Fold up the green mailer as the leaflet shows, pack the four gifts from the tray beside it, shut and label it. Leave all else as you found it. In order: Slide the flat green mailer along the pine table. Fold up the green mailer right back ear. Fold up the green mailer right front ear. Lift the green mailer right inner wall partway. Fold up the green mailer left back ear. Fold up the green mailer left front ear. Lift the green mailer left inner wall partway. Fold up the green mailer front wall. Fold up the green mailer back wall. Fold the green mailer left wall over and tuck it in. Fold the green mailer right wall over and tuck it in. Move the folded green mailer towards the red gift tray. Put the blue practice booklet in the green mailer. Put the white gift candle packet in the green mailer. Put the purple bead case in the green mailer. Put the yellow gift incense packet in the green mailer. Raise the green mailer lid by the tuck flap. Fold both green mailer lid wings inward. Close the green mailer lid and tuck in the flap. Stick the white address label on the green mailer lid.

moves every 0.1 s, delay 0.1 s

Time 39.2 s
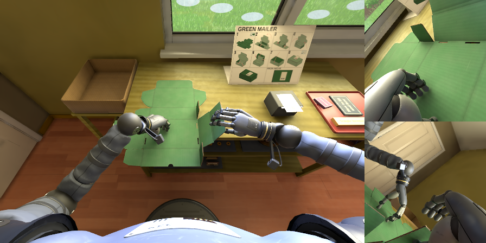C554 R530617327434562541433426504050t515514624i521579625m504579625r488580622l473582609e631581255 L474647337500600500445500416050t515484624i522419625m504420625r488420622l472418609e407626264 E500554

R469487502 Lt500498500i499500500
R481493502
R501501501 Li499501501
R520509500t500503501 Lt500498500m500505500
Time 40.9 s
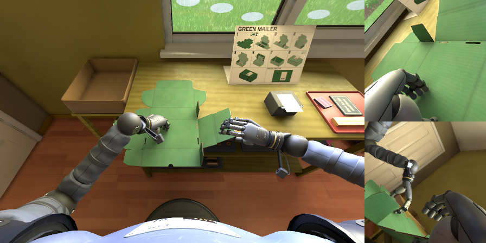C554 R541626322434562542433426503050t515514624i521579625m504579625r488580622l473582609e633578248 L474647336500600500445500416050t515485625i521420626m504420625r488420622l472418609e407626264 E500554

R494494480499501498500
R488495488497502495500 Lt501502500m500501500
R481496500496505491500 Lm500501500
R479497507496506490500
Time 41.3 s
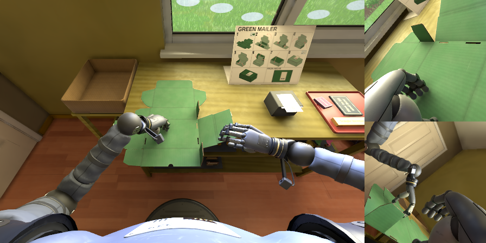C554 R537623315439567542429430508050t515514624i521579625m504579625r488580622l473582609e634573247 L474647337500600500445500416050t515485624i521420626m504420625r488420622l472418609e407626264 E500554

R483497508496504492500 Li500506499m500501500
R488498507497503494500
R489498507498503494500
R488499507497503494500
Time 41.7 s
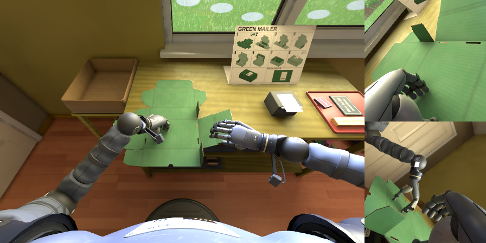C554 R531623318450576542422440516050t515514624i521579625m504579625r488580622l473582609e634573253 L474647337500600500445500416048t515485624i521424625m504420625r488420622l472418609e407626264 E500554

R487498507497503495500 Li500501501m500502501
R488498507498503495500
R489498506498503495500 Li499500501
R490499506498503495500 Lt500502501i500499501
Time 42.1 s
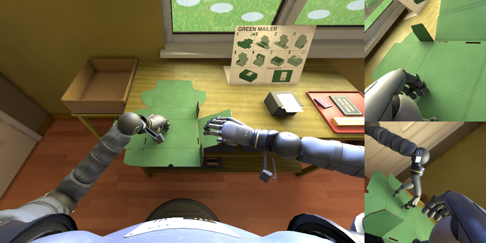C554 R526622320458581541418447522050t515514624i521579625m504579625r488580622l473582609e632568264 L474647337500600500445500416048t515485624i521424625m504420625r488420622l472418609e407626264 E500554

R490499506498503495500 Li500498500
R488499507497504494500 Lt500503501i500497500
R482500511494506491500e483486540
R476502514492509489500e475486550 Li500497500
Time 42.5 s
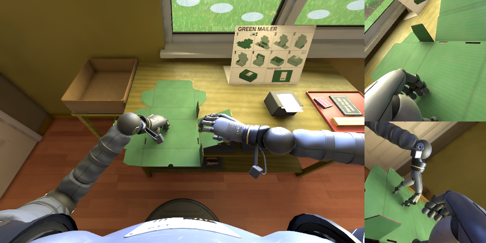C554 R521622323468586540415455529050t515514624i521579625m504579625r488580622l473582609e627562278 L474647337500600500445500416048t515485625i521423625m504420625r488420622l472418609e407626264 E500554

R476504513491510490500e469487549 Li500496500
R479506513490511492500 Lt500504500m501503500
R482508512490513494500
R483509512490513495500 Li500497500
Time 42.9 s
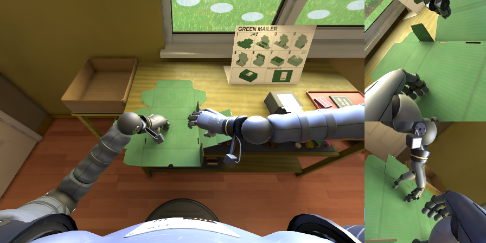C554 R512624328487594530416473548050t515514624i521579625m504579625r488580622l473582609e613558297 L474647337500600500445500416049t515485625i521421625m504420625r488420622l472418609e408626264 E500554

R485510511489513497500
R486511511489514498500 Lt500504499
R487512511490514498500
R488513510490513498500 L498509498t500505500
